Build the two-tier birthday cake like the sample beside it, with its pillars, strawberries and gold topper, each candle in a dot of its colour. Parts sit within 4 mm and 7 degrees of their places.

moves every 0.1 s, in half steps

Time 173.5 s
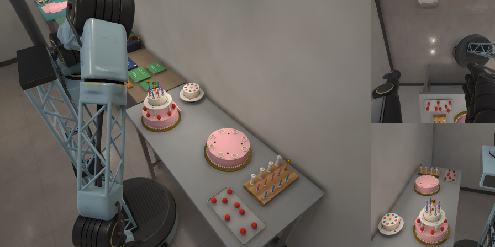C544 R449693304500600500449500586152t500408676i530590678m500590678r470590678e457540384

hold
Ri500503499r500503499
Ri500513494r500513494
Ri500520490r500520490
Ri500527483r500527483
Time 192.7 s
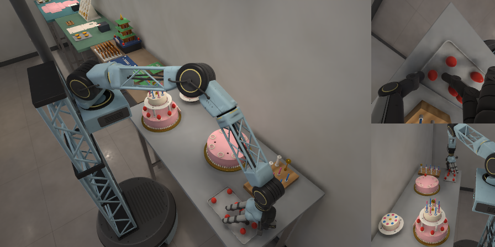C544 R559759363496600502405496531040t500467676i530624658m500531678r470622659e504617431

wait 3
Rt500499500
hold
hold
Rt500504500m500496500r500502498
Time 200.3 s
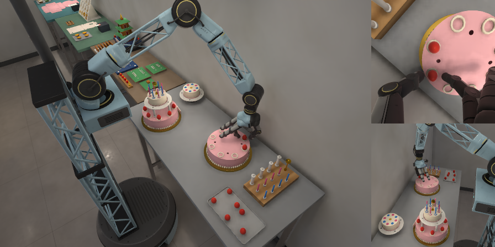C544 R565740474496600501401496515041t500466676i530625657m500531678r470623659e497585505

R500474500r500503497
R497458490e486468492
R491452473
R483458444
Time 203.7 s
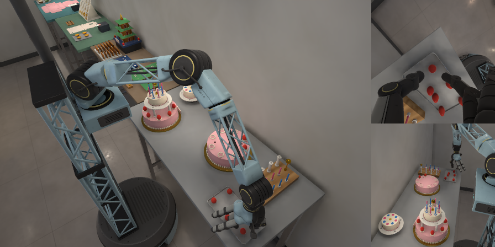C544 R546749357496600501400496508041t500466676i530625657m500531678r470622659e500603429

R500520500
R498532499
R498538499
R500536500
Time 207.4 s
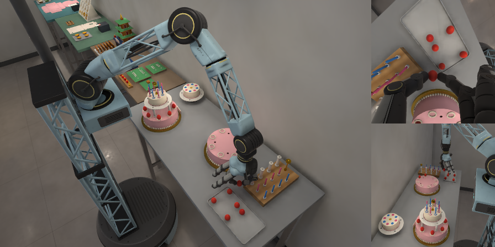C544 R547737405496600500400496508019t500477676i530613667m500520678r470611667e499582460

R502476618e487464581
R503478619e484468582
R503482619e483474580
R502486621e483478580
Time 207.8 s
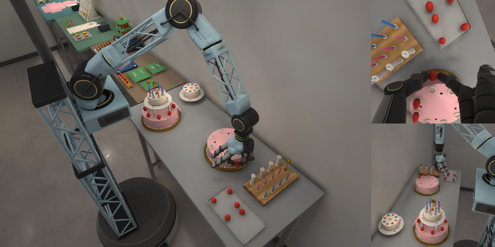C544 R547733429496600500400496508019t500477676i530613667m500520678r470611667e496575477

R501496612e486486570
R503506594
R502516562
R503522532
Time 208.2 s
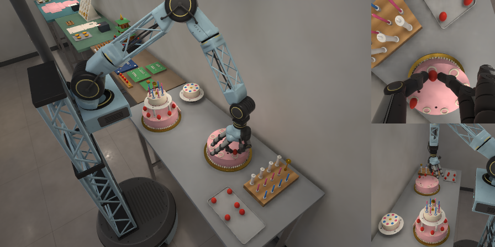C544 R548734446496600500400496508019t500477676i530613667m500520678r470611667e494574489

R500518510
hold
hold
hold
hold
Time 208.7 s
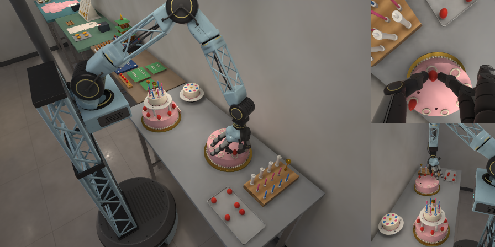C544 R548736446496600500400496508019t500477676i530613667m500520678r470611667e495575490

R500500500
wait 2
R502508501
R502514501
R500518500
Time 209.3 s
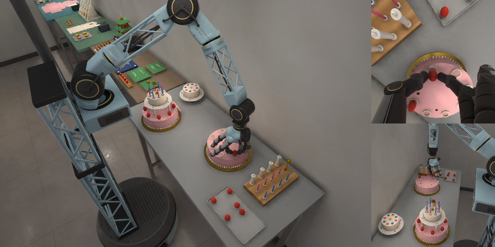C544 R548738447496600501400496508019t500477676i530613667m500520678r470611667e496576490

R500516500
R500510500
R501506498
hold
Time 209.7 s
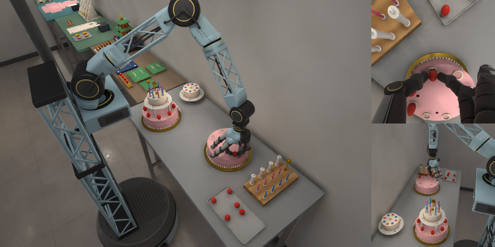C544 R548740446496600501400496508019t500477676i530613667m500520678r470611667e497578489

hold
hold
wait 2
Rt500502499i500502499m500498499
Rt500501500i500501500m500499500
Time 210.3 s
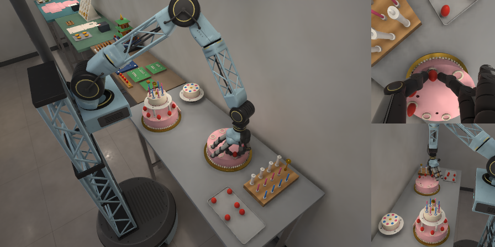C544 R548740446496600501400496508020t500477676i530614666m500520678r470611667e497578489

Rt500499500m500501500
hold
Rt500498500m500501500
Rt500498500m500501500
Rt500495500m500505500r500501499
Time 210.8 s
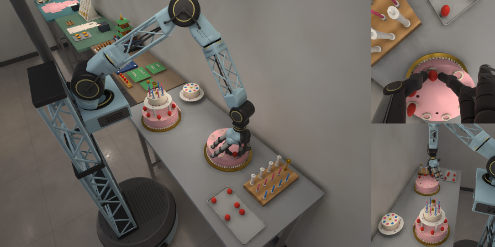C544 R548740446496600501400496508024t500475676i530613667m500522679r470611667e497578489

Rt500492500i500506495m500508500r500507495
Ri500507495m500508500r500510493
Ri500505496r500509493
Ri500505496r500507495
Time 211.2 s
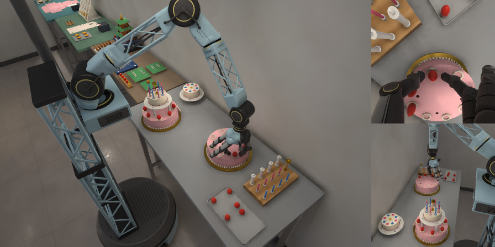C544 R548740446496600501400496508039t500468676i530617664m500530679r470620661e497578489

Ri500507494r500505496
Rm500501499
Ri500504496
Ri500502498
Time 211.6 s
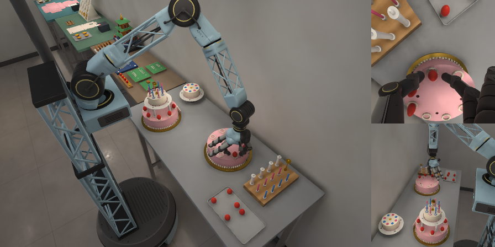C544 R548740446496600501400496508041t500467676i530623658m500531678r470625657e497578489

Ri500502498
R499492502i500504496
R499478502
R498460493
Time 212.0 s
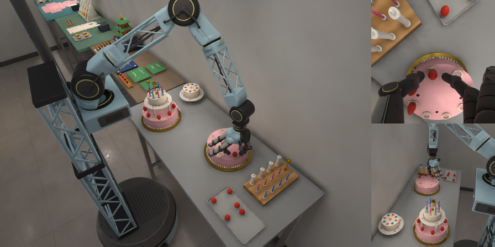C544 R548738446496600501400496508041t500467676i530622659m500531678r470625657e496577489

R496450479
R490456454
R483472421e494480449
R476492397e503492428
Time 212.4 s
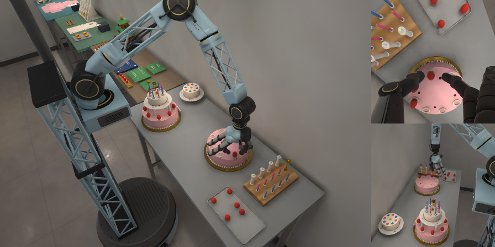C544 R546730438496600500400496508041t500467676i530622659m500531678r470625657e493571485

R473504388
R475510389
R474514391
R475518389
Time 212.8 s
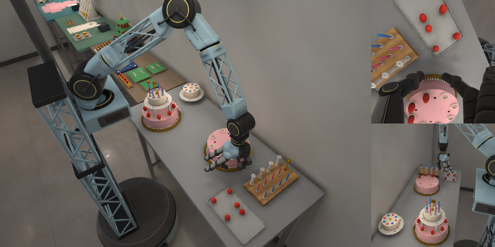C544 R541732416496600501400496508041t500467676i530622659m500531678r470625657e495573470

R475522389
R475524392
R476526395e506528418
R476532395e504532417
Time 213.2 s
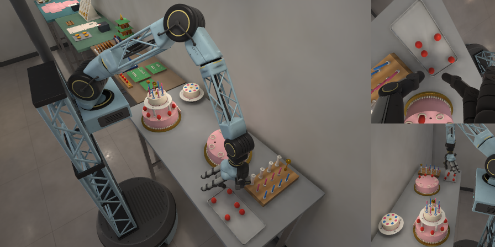C544 R536737394495600501400495508041t500467676i530622659m500531678r470625657e497578454

R477536396e503538418
R477542409e503544428
R483542428e503540441
R490538454e504534460
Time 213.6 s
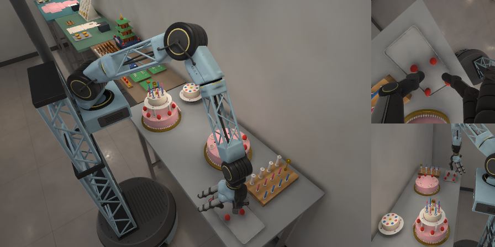C544 R532745375495600501400495507041t500467676i530622659m500531678r470625657e498587439

R494528478
R499518494i500503497
Ri500504496
hold
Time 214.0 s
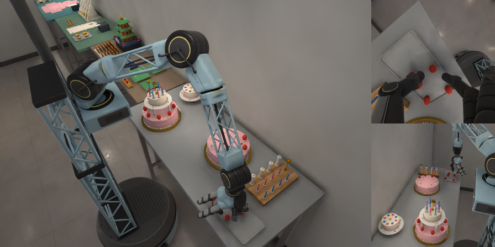C544 R531749372496600501400496508041t500467676i530622660m500531678r470625657e498590436

hold
R499500502i500503497
hold
hold
hold
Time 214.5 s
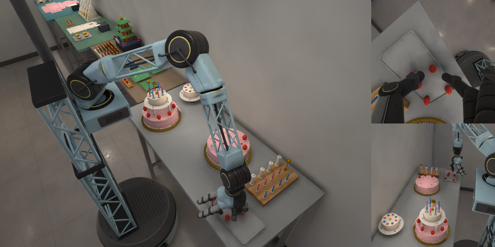C544 R531749372496600501400496508041t500467676i530621660m500531678r470625657e498590436

R497510500i500503497
R497520500
R497532500
R498536499i500503497
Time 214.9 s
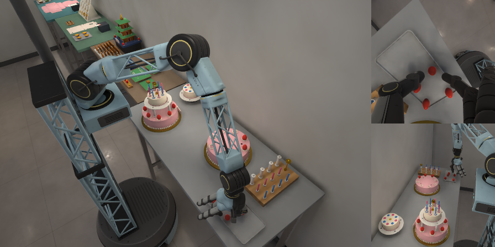C544 R531752372496600501400496508041t500467676i530620661m500531678r470625657e499593435

R500534500
R500528500i500503497
R500518500i500503497
R499512502i500503497
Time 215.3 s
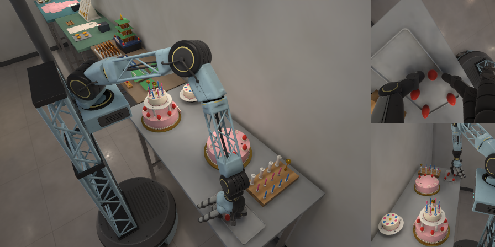C544 R531758372496600501400496508041t500467676i530618663m500531678r470625657e500597434

Ri500503497
hold
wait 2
Ri500506495
hold
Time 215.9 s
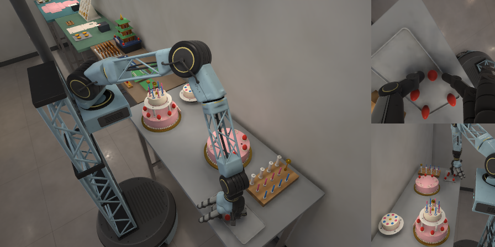C544 R531759372496600501400496508041t500467676i530616664m500531678r470625657e500598434

hold
Rt500505499i500507493m500497500
Rt500506499m500496500
Rt500506500
Rt500505500m500496500
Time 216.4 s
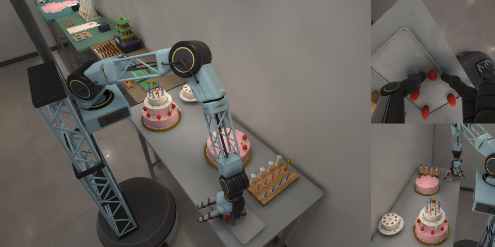C544 R531759372496600501400496508033t500472676i530619662m500528678r470625657e500598434

Rt500505500m500496500
Rt500505500m500496500
Rt500505500m500496500
Rt500505500m500496500
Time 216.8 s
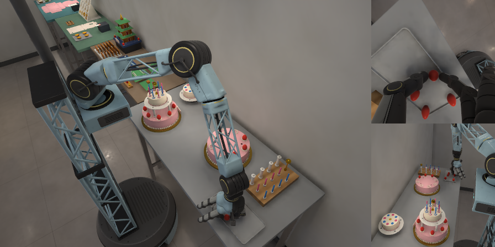C544 R531759372496600501400496508023t500477676i530619662m500524678r470625657e500598434

Rt500505500m500496500
Rt500502499i500505496m500497499
Ri500502498m500496499r500496503
Rt500503499i500499500m500494498r500495505
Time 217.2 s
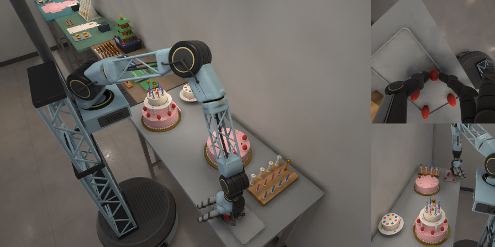C544 R531759372496600501400496508021t500479676i530620661m500523678r470623658e500598434

R499492502i500498502r500494505
R499476504r500493506
R500456526
R500442558i500501499m500495499r500497502e491442547
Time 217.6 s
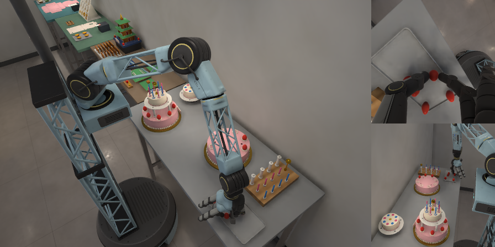C544 R531755374496600501400496508020t500479676i530616664m500522678r470616664e500594436

R500440591r500501499e489430565
R500444607e488432577
R499452611r500498501e489440583
R498456613e488446584
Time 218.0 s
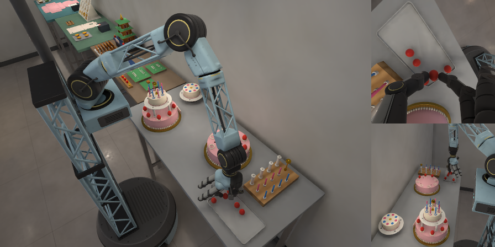C544 R531744394496600500400496508020t500479676i530613666m500522678r470616665e497580450

R498460616e486450586
R499464618r500497502e485456585
R499470618e483462583
R500472617e480464584
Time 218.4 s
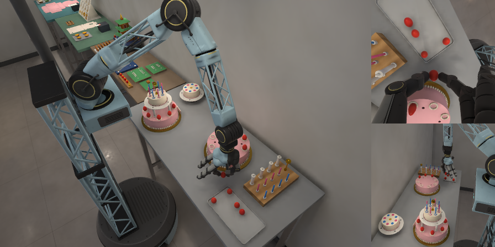C544 R530736417496600500400496508020t500479676i530613667m500522678r470611667e494571467

R500476620e479470585
R499480621e479474582
R498490613
R499504593
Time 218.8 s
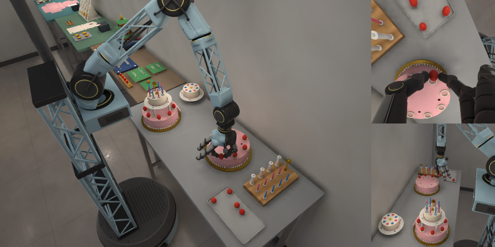C544 R530732441496600500400496508020t500479676i530613667m500522678r470611668e489565483

R501516564
R501520534
R500516510500498500500
hold
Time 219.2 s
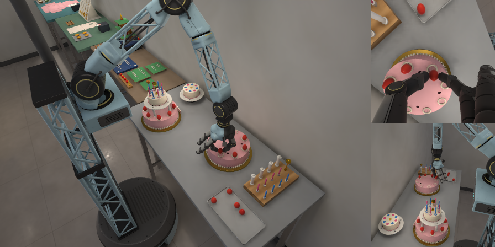C544 R530736450496600500400496507020t500479676i530613667m500522678r470611668e490567489

R500502500
R500500500
hold
hold
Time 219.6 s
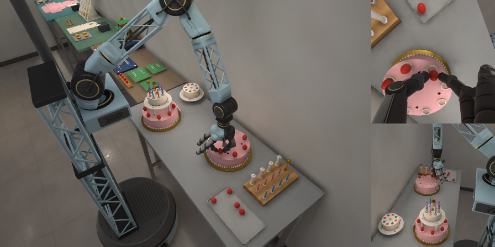C544 R530736449496600500400496507020t500479676i530613667m500522678r470611668e490567489

R503506500
R504514501
R504518501
R503516500
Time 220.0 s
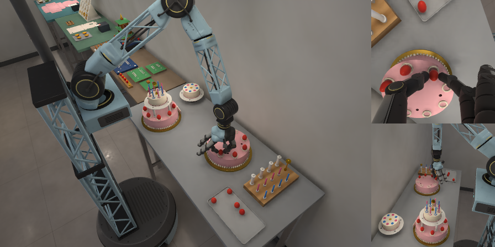C544 R531739450496600500400496507020t500479676i530613667m500522678r470611668e491569489

R500510500
R500508500
hold
hold
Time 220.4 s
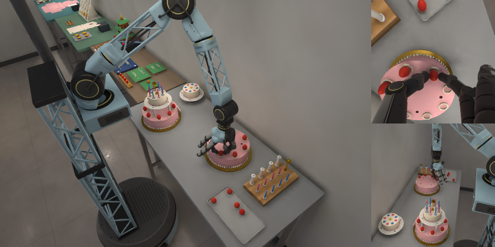C544 R531740449496600500400496507020t500479676i530613667m500522678r470611668e492570488

hold
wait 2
Rt500502499i500502499m500498499
Rt500499500i500501500m500499500
Rm500501500
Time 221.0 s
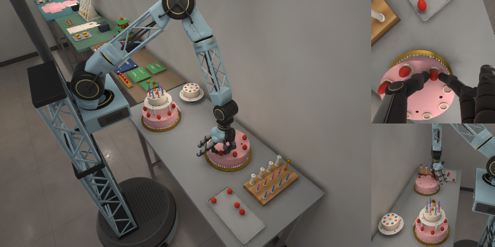C544 R531740450496600500400496507021t500479676i530614666m500522678r470611668e492570488

Rt500499500
Rt500499500m500501500
Rt500498500m500502500
Rt500495500m500505500r500501499
Rt500490500i500507495m500508500r500507495
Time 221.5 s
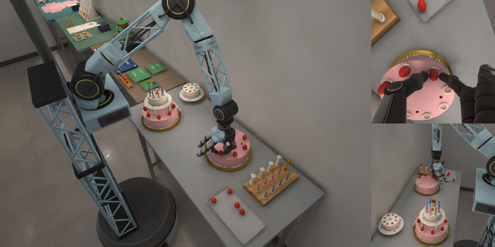C544 R531740450496600500400496507025t500477676i530613667m500524678r470611668e492570488

Rt500491500r500510492
Ri500506495m500503500r500510492
Ri500507494r500507494
Ri500506495r500505496
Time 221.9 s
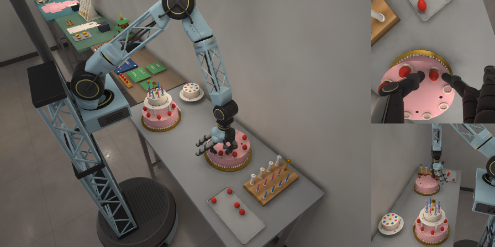C544 R531740450496600500400496507040t500468676i530620661m500531678r470622659e492570488

hold
Ri500502498
R499490502
R497478500
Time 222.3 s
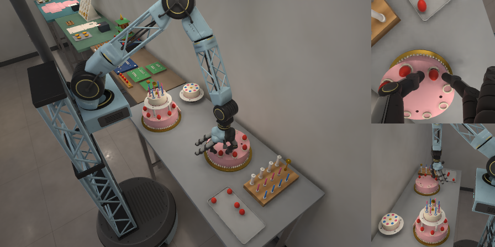C544 R531739450496600500400496507041t500467676i530622659m500531678r470625657e492570488

R501462493i500503497
R505452481
R513456457500498500500e488476480
R519474426500496500500
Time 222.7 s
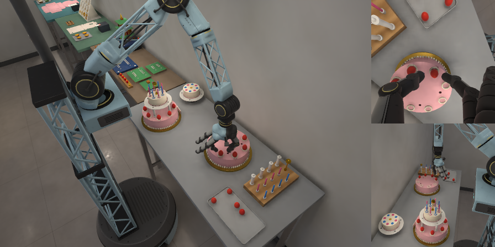C544 R532731444496600500400496506041t500467676i530622659m500531678r470625657e489565488

R525492400
R527504391500498500500
R525510393500496500500
R525514393500496500500
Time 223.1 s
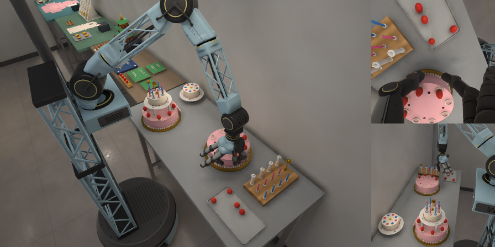C544 R538731423496600500400496503041t500467676i530622659m500531678r470625657e493569476

R527518391500496500500e524540424
R527522391e520542422
R525524393500496500500
R526528396
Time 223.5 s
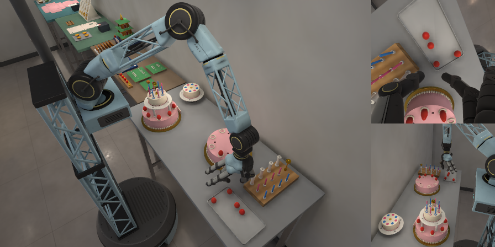C544 R543736401495600501400495501041t500467676i530622659m500531678r470625657e497578461

R526532399498496499500
R525538400
R521540412500496497500
R516542431
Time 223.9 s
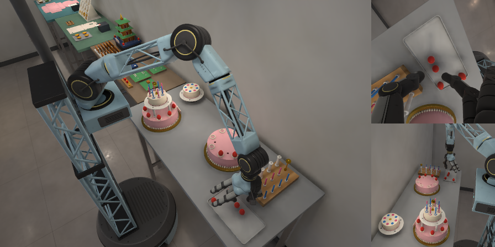C544 R547743384495600500400495499041t500467676i530622659m500531678r470625657e501591448

R510536457
R505528481e504524478
R502516497e501510488
R500506500e501504496
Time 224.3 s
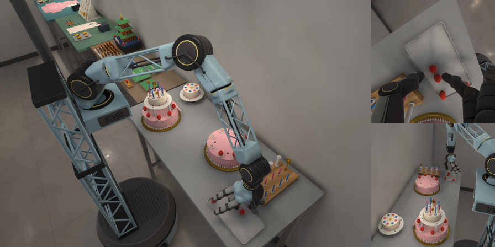C544 R549748378496600500400496498041t500467676i530622659m500531678r470625657e502597442

hold
R499500502
hold
hold
hold
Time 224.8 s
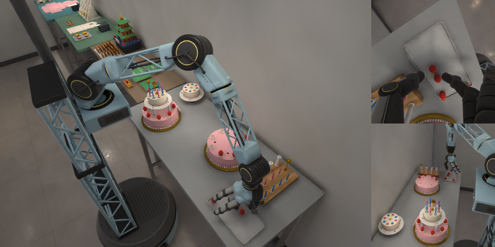C544 R549749378496600500400496498041t500467676i530622659m500531678r470625657e502597442

R497508500
R493520502
R493534502
R496538502
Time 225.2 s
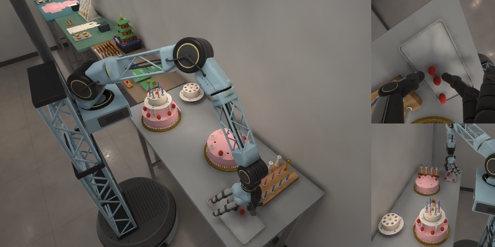C544 R548752378496600500400496498041t500467676i530622659m500531678r470625657e503599442

R500536500
R502528501
R500520500
R502510501
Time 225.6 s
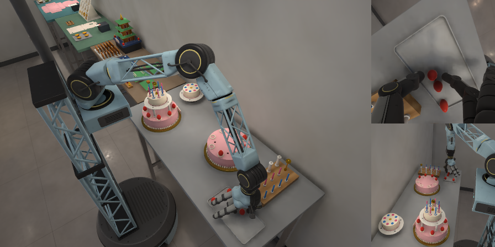C544 R548759378496600500400496499041t500467676i530622659m500531678r470625657e504604441

hold
hold
R499500502
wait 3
Rt500504500i500502498m500496500
Rt500506500m500494500
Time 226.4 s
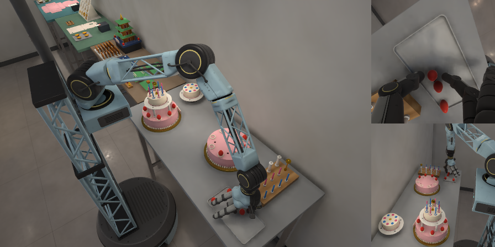C544 R548759379496600500400496498041t500467676i530622659m500531678r470625657e504604441

hold
Rt500506500i500503497m500494500
Rt500506500m500494500
Rt500506500m500494500
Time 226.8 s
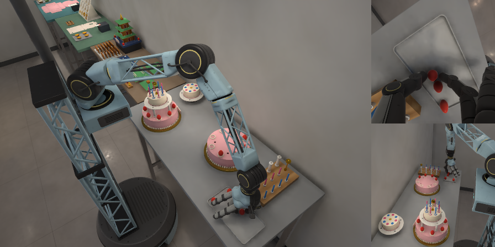C544 R548759379496600500400496498025t500475676i530621660m500523678r470625657e504604441

Rt500506500m500494500
Rt500502499m500497499
Rt500503499i500501499m500495498r500495504
Ri500499501r500493506
